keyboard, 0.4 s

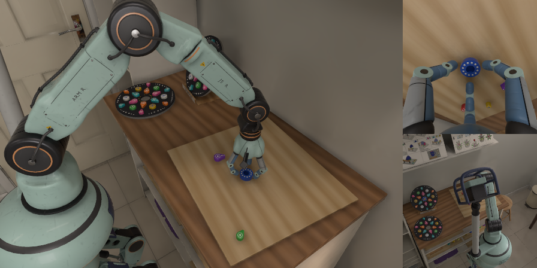R 114 676 593, 0 100 0, -69 0 73, 53, tips 0 -35 146, 30 18 147, -30 17 146. Base. Camera 721, -3 66 75, 100 5 0

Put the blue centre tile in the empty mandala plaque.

> f13 w1
